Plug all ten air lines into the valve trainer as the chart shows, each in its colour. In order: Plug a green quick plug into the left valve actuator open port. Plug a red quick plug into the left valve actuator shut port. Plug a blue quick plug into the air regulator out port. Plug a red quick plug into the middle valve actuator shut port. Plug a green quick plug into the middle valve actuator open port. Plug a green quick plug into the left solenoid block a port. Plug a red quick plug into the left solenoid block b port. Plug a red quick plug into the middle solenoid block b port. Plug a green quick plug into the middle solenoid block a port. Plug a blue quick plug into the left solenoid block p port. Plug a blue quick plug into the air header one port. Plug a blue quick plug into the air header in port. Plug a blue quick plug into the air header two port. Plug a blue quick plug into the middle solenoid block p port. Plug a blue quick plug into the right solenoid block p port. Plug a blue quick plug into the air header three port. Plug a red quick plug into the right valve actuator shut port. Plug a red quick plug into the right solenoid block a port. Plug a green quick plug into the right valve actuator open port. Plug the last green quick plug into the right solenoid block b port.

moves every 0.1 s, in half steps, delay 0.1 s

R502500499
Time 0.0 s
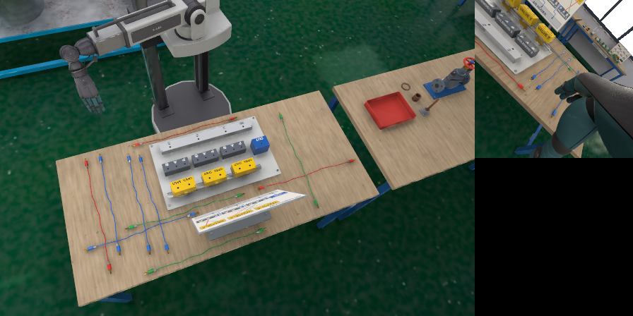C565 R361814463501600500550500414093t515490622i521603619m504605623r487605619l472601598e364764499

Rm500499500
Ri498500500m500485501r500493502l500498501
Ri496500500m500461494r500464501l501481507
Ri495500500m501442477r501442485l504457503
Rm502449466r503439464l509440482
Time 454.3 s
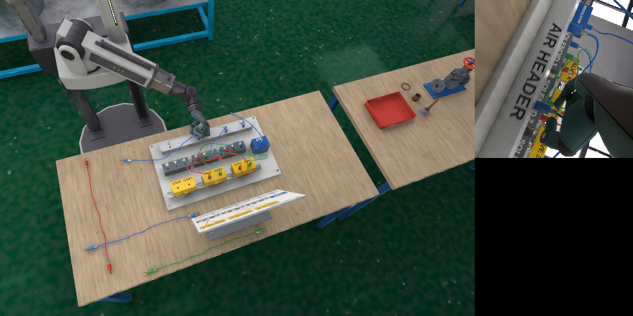C565 R476852439471535411594496467005t517531604i518565605m506536586r491531577l482532568e442820495

R501498502m500500501
R503496508
R506492517
R508486527
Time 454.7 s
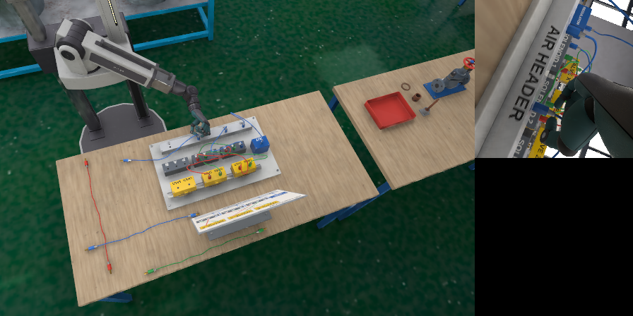C565 R477851442471535411594496467005t518531604i518565605m506536587r491532578l482532570e443820497

R510478533
R510468535
R508470529
R503484514
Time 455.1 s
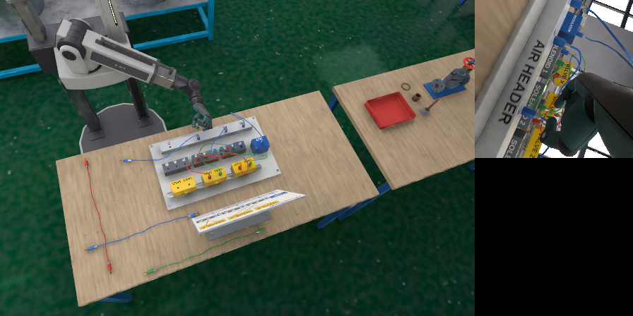C565 R479846449471535411594496467004t518531604i518565605m506536587r491532578l482532570e444815503

hold
hold
hold
R496482495499496498500t500496500i500503501
R495460491500492494500
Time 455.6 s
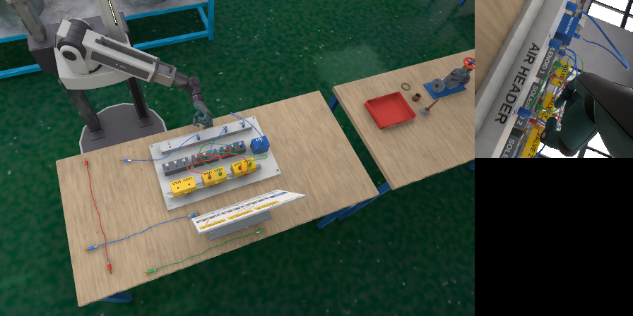C565 R479845449471535411594496468005t518531604i518565605m506536587r491532578l482532570e444814503

R487440477499482492500
R488432460498472490500
R505434432497462492500
R525444410496456495500
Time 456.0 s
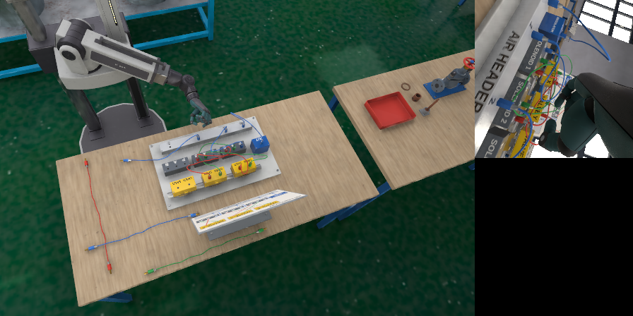C565 R478833443487536408598490482010t518527604i518567606m506536587r491532578l482532570e433803494

R526456391496452499500
R513468383496452506500
R488476379496456512500
R464482381498458518500
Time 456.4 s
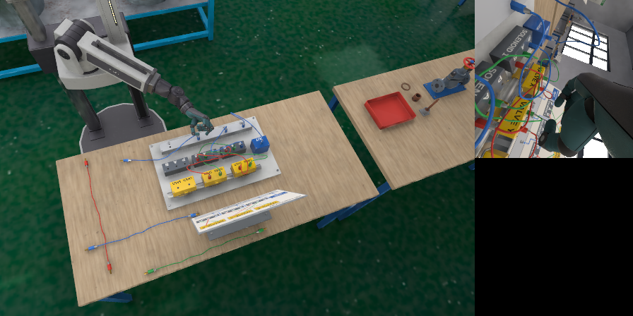C565 R483824421517534407599492515010t518527604i518567606m506536587r491532578l482532570e425797469

R440490388502462523500
R420496397504466528500
R404496411507470531500
R394498425510472533500
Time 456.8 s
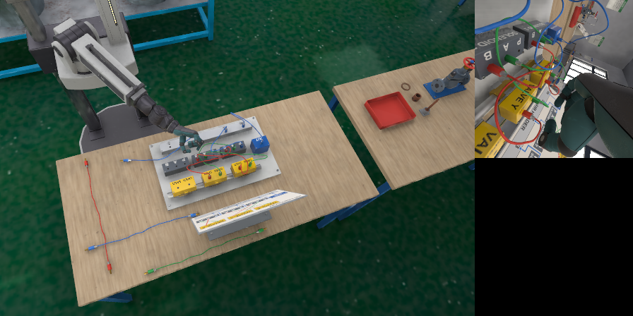C565 R470823400534539415591509541010t518527604i518567606m506536587r491532578l482532570e409789444

R389502446513472536500
R387508464515474537500
R391514486518476538500
R396524501521478539500
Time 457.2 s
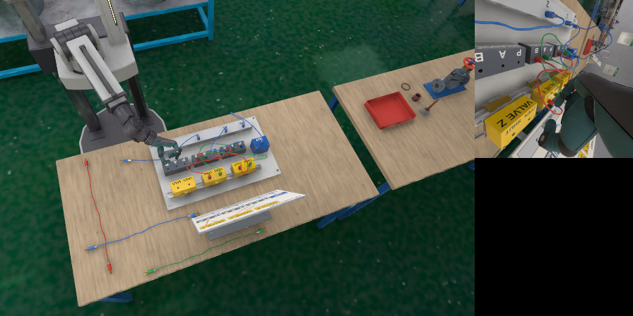C565 R447824391539556427576525559010t518527604i518567606m506536587r491532578l482532570e394781430

R404532517525480540500
R411538530527482539500
R416540539528482537500
R419544546530482536500
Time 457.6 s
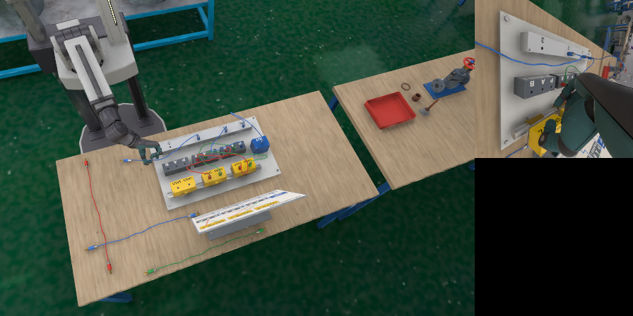C565 R426831397530577443558532575010t518527604i518567606m506536587r491532578l482532570e386779425

R424546549533482537500
R430548547534484537500
R441552536534486535500
R449556525536486534500
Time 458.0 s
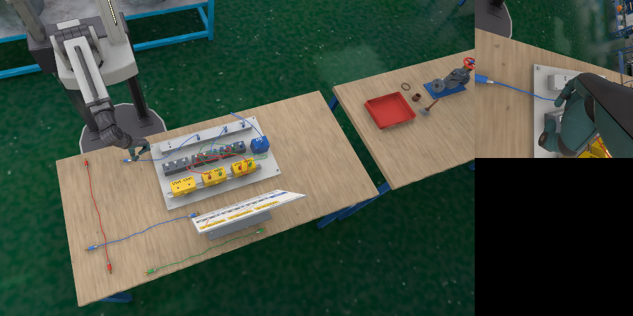C565 R410841408515593465541526588010t518527604i518567606m506536587r491532578l482532570e384784421

R460560512537486533500
R467562501537486533500
R471564498536488530500
R476564498533490526500
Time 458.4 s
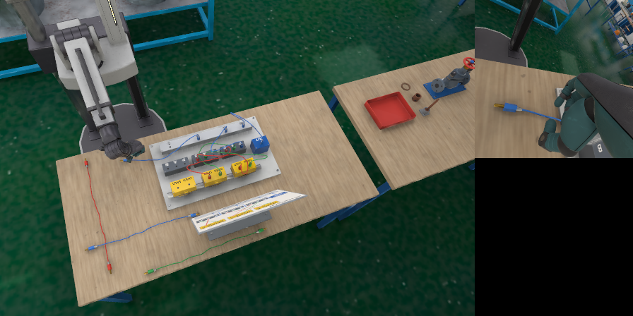C565 R400854411495599491527510596010t518527604i518567606m506536587r491532578l482532570e389797409

R483556500527492522500
R489544500519494517500
R496526499510498509500
hold
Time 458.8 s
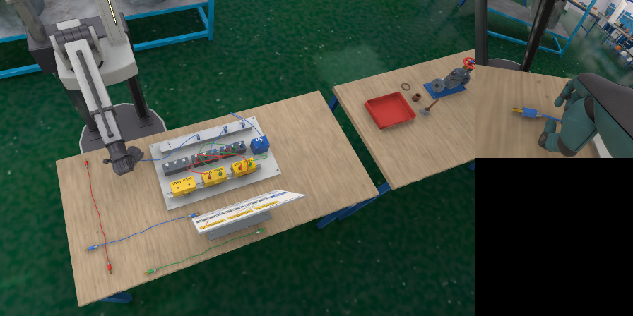C565 R395864412481598507522497598010t518527604i518567606m506536587r491532578l482532570e393809402

hold
R499500498
R497502499
R484506502
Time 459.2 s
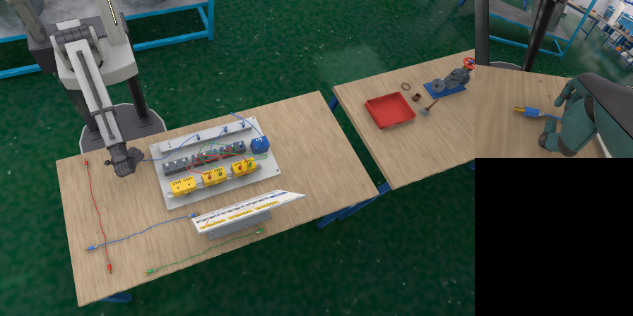C565 R395865412480598508522497597010t518527604i518567606m506536587r491532578l482532570e393809402

R470512505
R468518505
R478524504
R488524502
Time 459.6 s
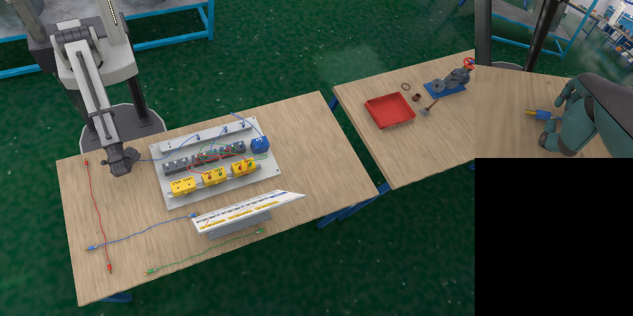C565 R390868414480598508522497597010t518527604i518567606m506536587r491532578l482532570e389812403

R492522501
R495518498
R497514499
R499508498
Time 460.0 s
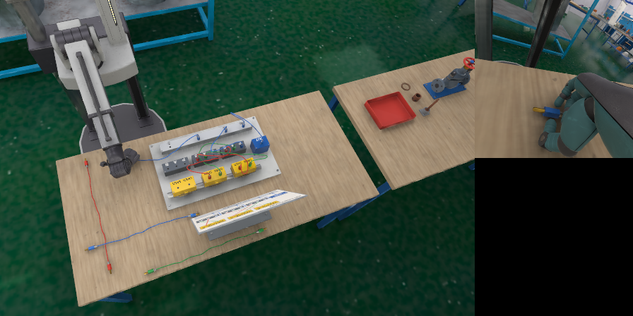C565 R389872414480598508522497597010t518527604i518567605m506536587r491532578l482532570e388815403

hold
Ri499501500
hold
Rt500502501i500498500
Rt500505501i501496500
hold
Ri500495499
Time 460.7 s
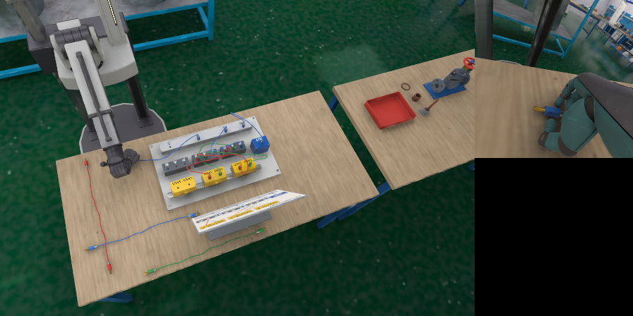C565 R389872414480598508522497597006t518530604i518565605m506536587r491532578l482532570e388815403

Ri500495499
Ri500495499
Rt499500500i500499500
Rt500501499i501498498m500500499r500499499l500500499
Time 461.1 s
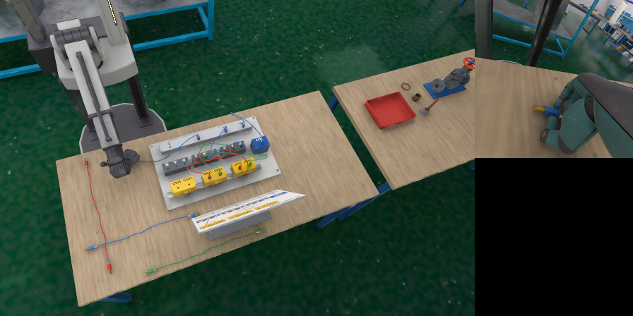C565 R389872414480598507522497597002t518532604i518561605m506536587r491532578l482532570e388815403

Rt500505498i501494497m500498496r500499496l501499497
Rt500507497i501492495l502499496
R500500500i501493496m500498496r500499496l502499496
R500496500t500508497i502491495m500498496r500499496l502500496
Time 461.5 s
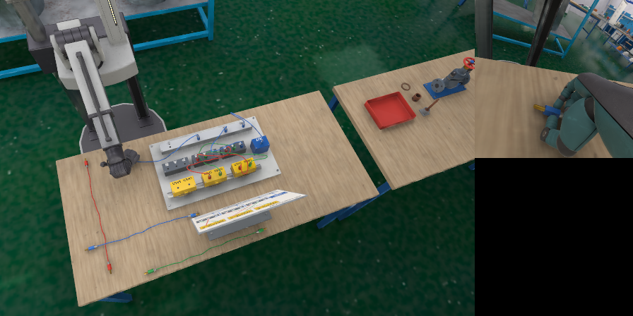C565 R389872414480598508522497597000t518534603i519560603m506534583r492531575l483531567e388815403

R500488500i502491496m500498496r500499496l501499496
R499480498t500504498i501495498m500499496r500499496l501499496
R501474497i500497500m501499496r500499496l501499496
R503468497t500502498i500499500m501499496r500499496
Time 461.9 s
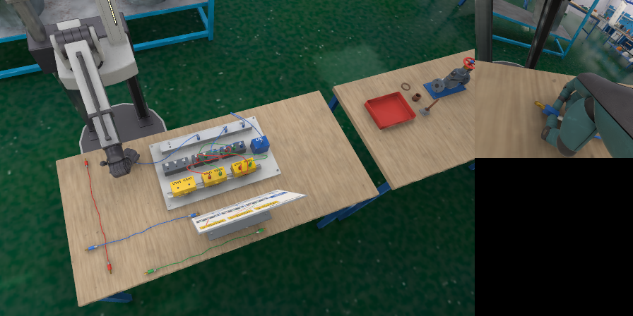C565 R389869414480598508522497597000t518535604i520558603m506533578r492529571l484530562e388812403

R506464498m500499496r500499496l500501499
R504476499i500497499m500500497r500500496
Ri500497498l500501500
hold
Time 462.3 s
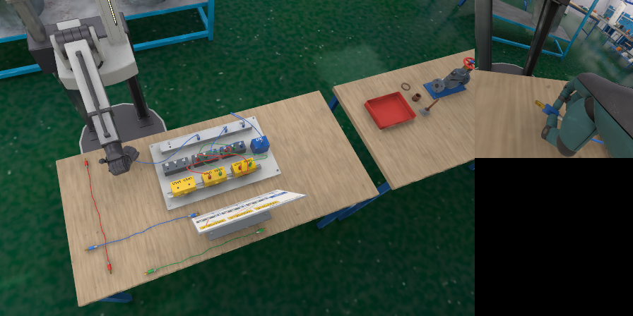C565 R390864414480598508522497597000t519535604i519559604m507532574r492529568l483531559e389808403

R499500498
hold
R499496498
R500480500499502498500
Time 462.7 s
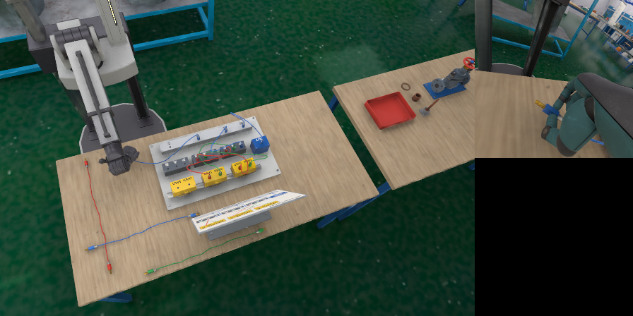C565 R390864414480598508522497597000t519535604i519559604m507532574r492529567l483531558e389808403

R505462502499504496500
R513444508494506496500
R524430513489510493500
R535424521484516486500
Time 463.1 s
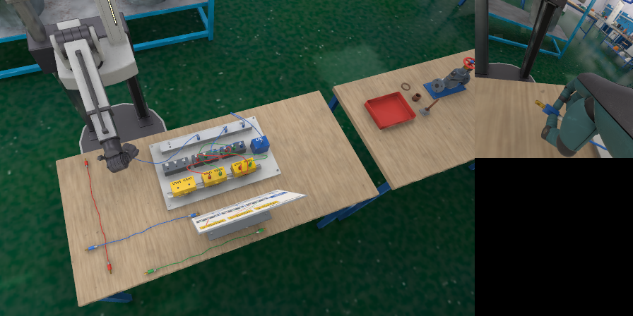C565 R392854415483598505525499597000t519535604i519559604m507532574r492529567l483531558e388797407

R549424523479522482500t500502498i501496499m500501498r500500497
R561430521475526479500t500503497i501496498l500500499
R571440515473528478500t500504497i501495498m500500497r500500497
R581452501473528478500t500505496i501494497r500500497
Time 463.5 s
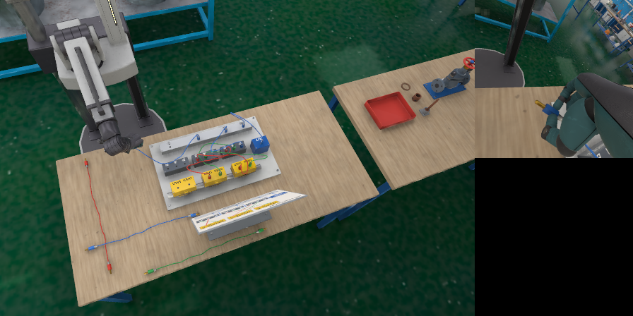C565 R403839418494599491541511591000t519536604i519559604m507533572r492529566l483531558e388781420

R586462486475526477500t500506495i501493496
R590470478475526477500
R592474478475526479500
R593478479475524479500
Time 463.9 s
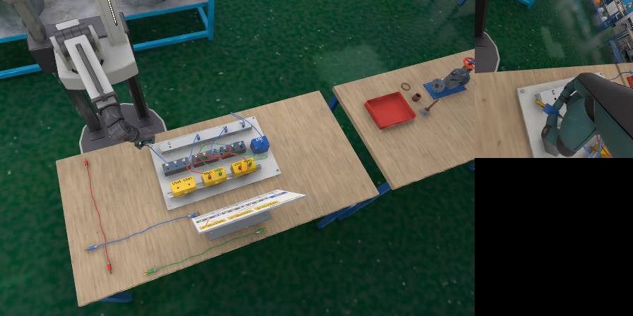C565 R422831415505596472560520578000t519536604i519558603m507532570r492529564l483531557e395774427

R594482483475524479500
R595486487475524477500
R597490493475524477500
R599496498473524478500
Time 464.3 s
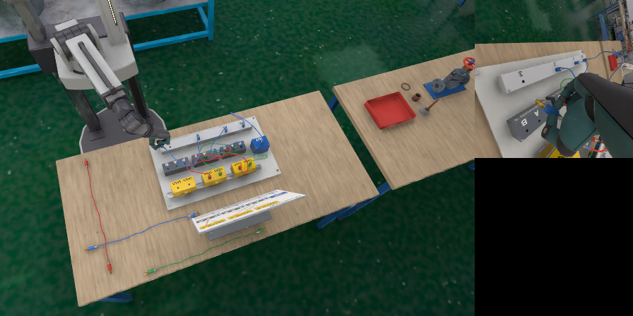C565 R442828412511589455575523562000t519536604i519558603m507532570r492529564l483531557e405774435

R600500506473526478500
R599506515470528477500
R593512522470528477500
R578516527470526477500
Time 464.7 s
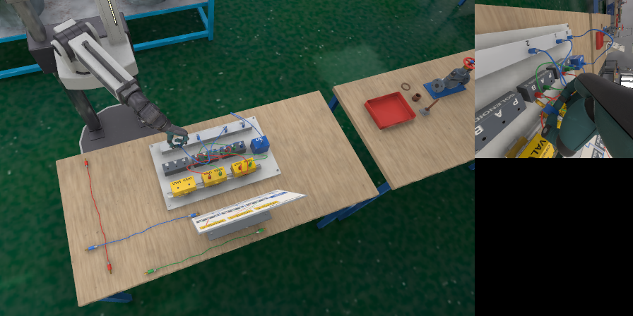C565 R463828413511576436588522541000t519536604i519558603m507532570r492529564l483531557e417779449

R562516531475522477500
R545516531479518482500
R532516525482516485500
R522514520484514486500
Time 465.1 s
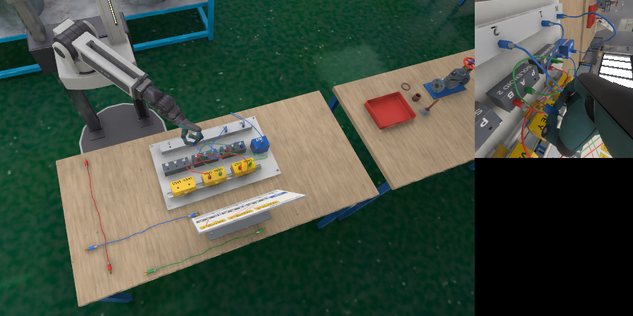C565 R475830418509563423596515523000t519536604i519558603m507532570r492529564l483531557e424788462

R517512517488512490500
R512512515488510491500
R509514514488510491500t499504496i501496499l501500500
R509516512488510490500t499501497i500498500
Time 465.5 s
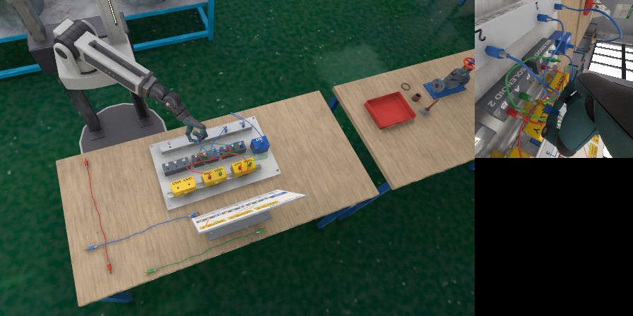C565 R478833422506554416599510513000t519536604i519558603m507532570r492529564l483531557e427794469

R510520511488512490500m500500501l501500501
R517528507488512491500l501500502
R524534502490510491500
R525538498494508494500t500504498i502493496
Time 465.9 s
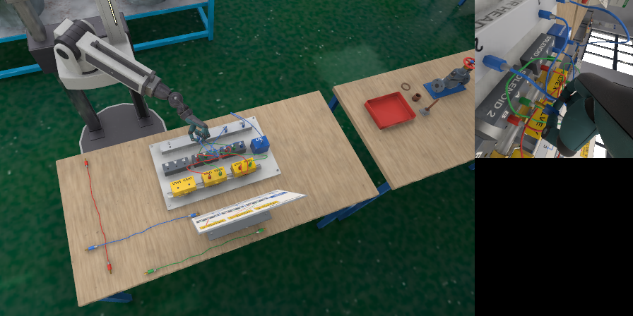C565 R481838424502546411600504504000t518535603i519559605m507532571r492529564l483531557e432803474

R519532495497504497500t500505498i502492495l500500501
R509520495t500506497i502491495m500500499
R501506497t499504498i500495498
R499500498500500500500m500501500
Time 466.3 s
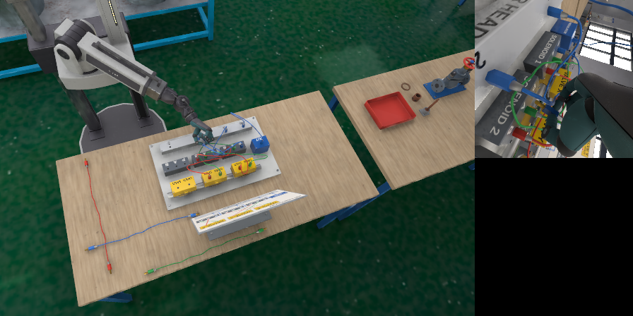C565 R484843423501544410600502502000t519535604i520558603m507532571r492529564l483530557e435807474

Rm500500501
Ri501495497m500500502r499501499l501500502
Rt500504497
R501500496
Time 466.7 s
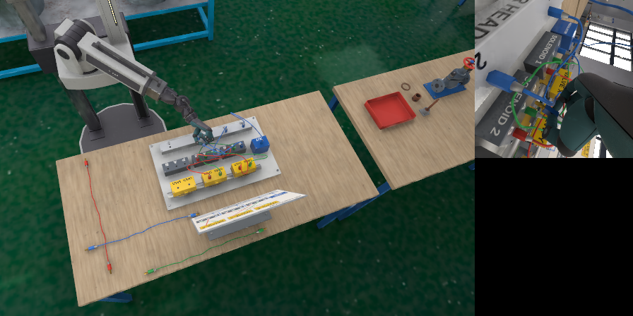C565 R484843423501544410600502502000t518535605i519558604m507532572r492529565l483530558e435807475

R509502490
R518504485
R524506483
R524506483
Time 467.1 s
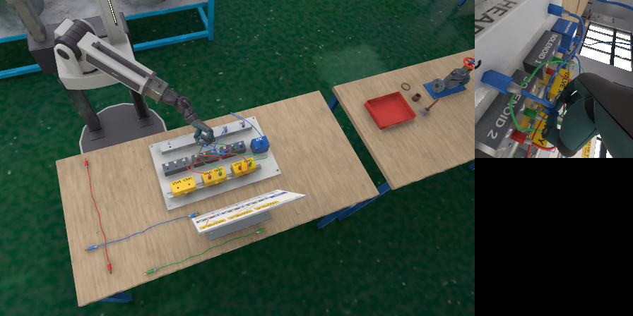C565 R487844421500544410600502502000t518535605i519558604m507532572r492529565l483530558e438808473

R523504481
R523504481
R525502480
R527500480
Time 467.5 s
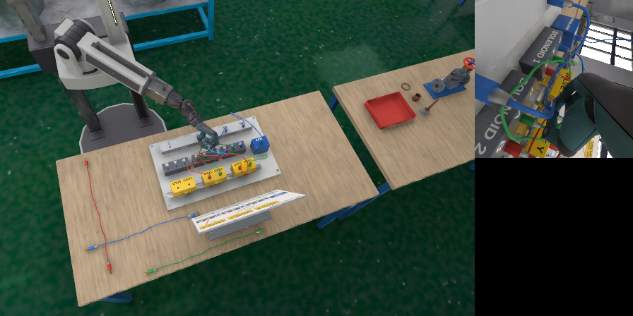C565 R492845418500544410600502501000t518535605i519558604m507532572r492529565l483530558e444809469

R529498479
R529500481
R529500481
R522498484499500498500
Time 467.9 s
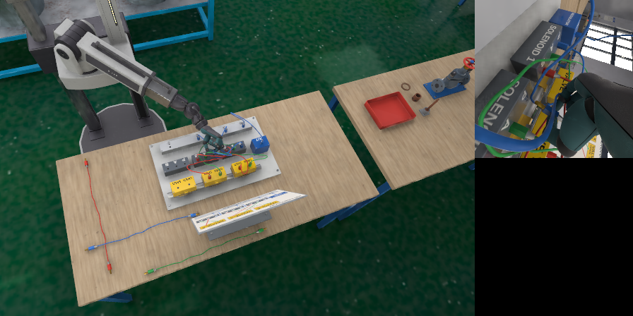C565 R498845414500544410600502501000t518535605i519558604m507532572r492529565l483530558e450810466

R504494492
R487492500
R479492506
R481492505
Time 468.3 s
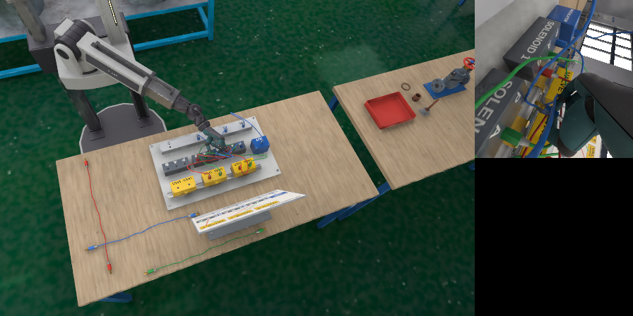C565 R499844413501544410600501501000t518535605i519558604m507532572r492529565l483530558e449809466

hold
hold
hold
R493504498501510502500
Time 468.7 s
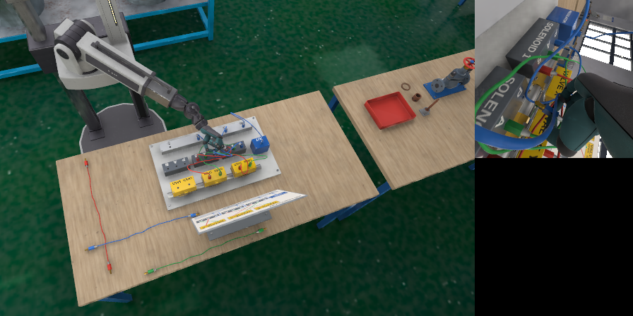C565 R497843414501544410600501501000t518535605i519558604m507532572r492529565l483530558e447808466

R487510500501520502500
R485512501500524500500t500505497i501494497r500500499
R487512500500522500500t500504497i501495497
R491514499500514500500
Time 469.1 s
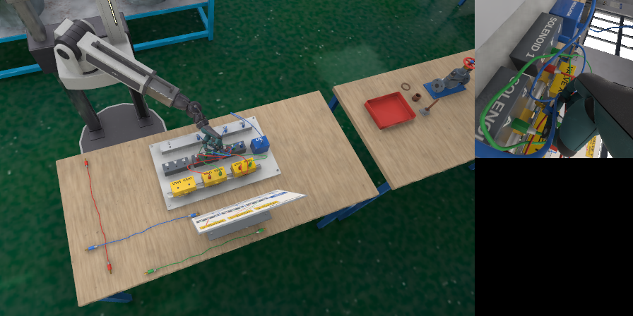C565 R494845414489544411599502488000t518535605i519558604m507532572r492529565l483530558e451810470

R496516499
R499514498
R501510497
hold
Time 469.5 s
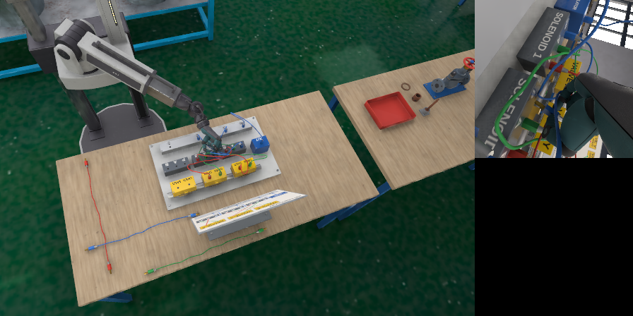C565 R494848415485544411599502484000t518535605i519558604m507532572r492529565l483530558e452813470

R501502497
R506500498
R510500498
R511500500
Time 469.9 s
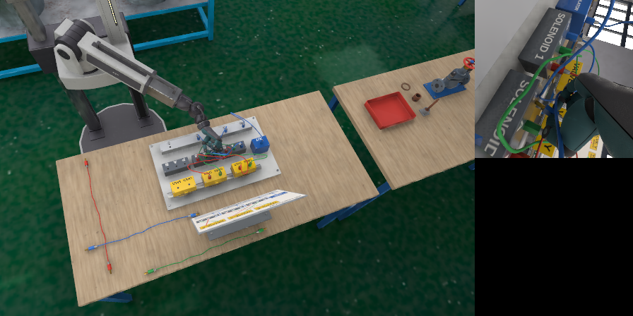C565 R495848415485544411599502484000t518535605i519558604m507532572r492529565l483530558e453813470

R511500500
R510500498
R512500498
R512500498
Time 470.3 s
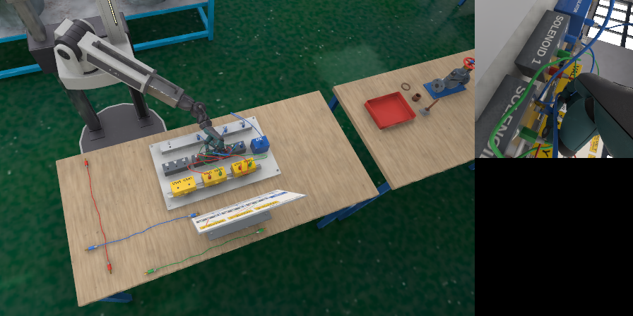C565 R497848415485544411599502484000t518535605i519558604m507532572r492529565l483530558e455813470

R510500498
R510500498
R508500499
R499498496i501494497
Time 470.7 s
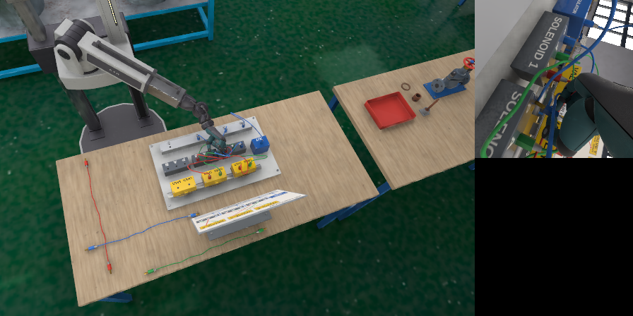C565 R499848415485544411599502484000t518535605i519558604m507532572r492529565l483530558e457813470

R487494492t500506496m500500499l501501500
R481490488i501493496r499500498
R480488486t500504497i501495498
R486492490
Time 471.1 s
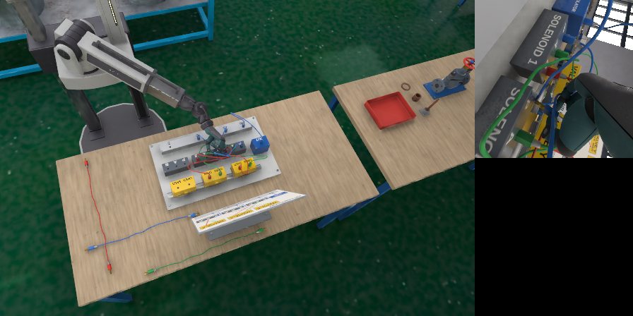C565 R497847414485544411599502485000t518535605i519558604m507532571r492529565l483531558e454812469

R494496494m500500501r500500499l501500501
hold
hold
R500502500500492500500
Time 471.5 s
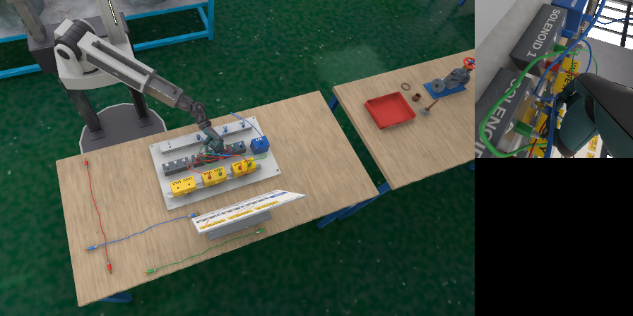C565 R496846413485544411599502484000t518535605i519558604m507532572r492529565l483531558e454811469

R502506499501482502500
R499508498
R499510498500494500500t500505497i501494497
R499510498
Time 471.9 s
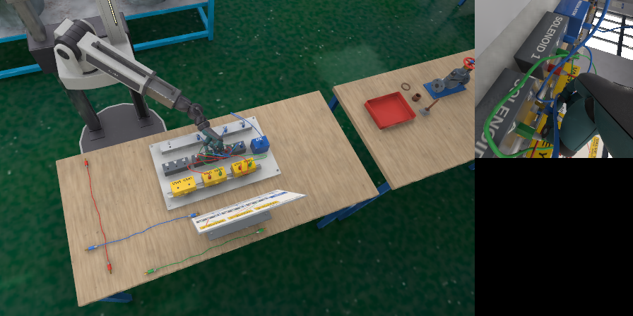C565 R496848413492544410600503493000t518535605i519558604m507532572r492529565l483531558e451812467

R499508498l501500502
R501506502
R501504508
R500502513
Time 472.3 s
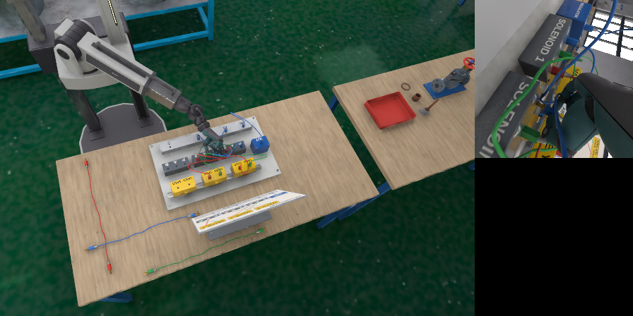C565 R497849414492543410600503493000t518535605i519557604m507532572r492529565l483531558e451814468

R500502513
R500504506
R500506500t500506496l501500500
hold
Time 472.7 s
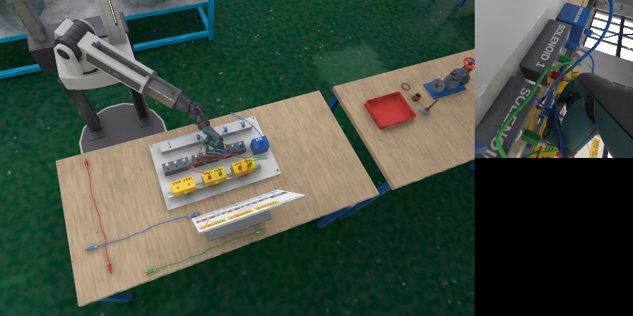C565 R497850416492543410600502493000t517535606i519558604m507532572r492529565l483531558e451814470

Ri501493496m500500499
Rt502507495i502492495r500500498
Rt502508495m500500498
Rt502510494i502490494l500500499
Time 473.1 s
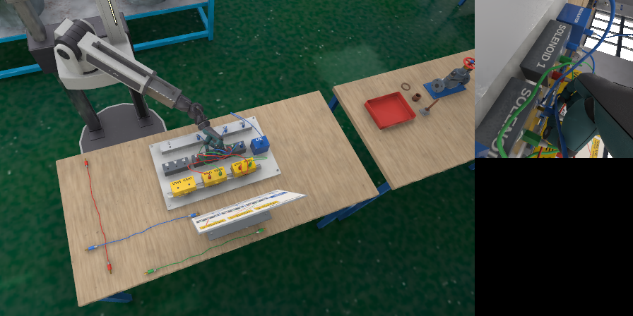C565 R497850416493543410600502493000t517535606i520558604m507532571r492529565l483531558e451814470

R497496499t502510493
R497488499
R499482498t502509494i502491495l501500500
R499482498t501506496i501494497
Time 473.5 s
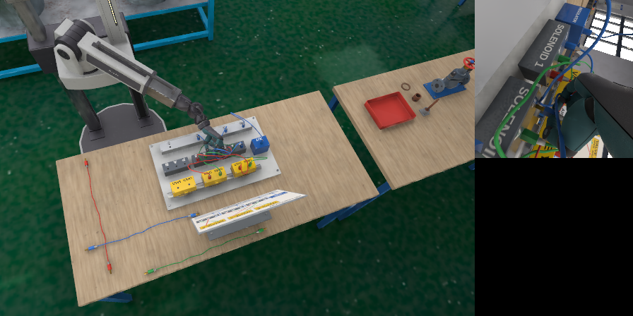C565 R497848416493544410600503493000t518535605i519557604m507532570r492529564l483531557e451812470

R499482496t500505496i501495497m500500501l501500501
R499484496l501500502
R499490496m500500502r499500500
R499496498
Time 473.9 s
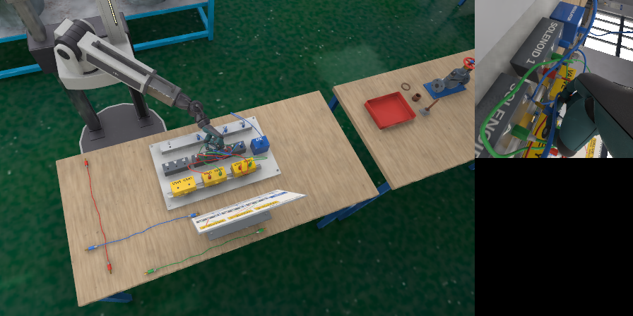C565 R497845416492544410600503493000t518535605i519557604m507532571r492529564l483531557e451810470

hold
hold
R497508492498500505500
R497514486495500508500
R498516488496500506500
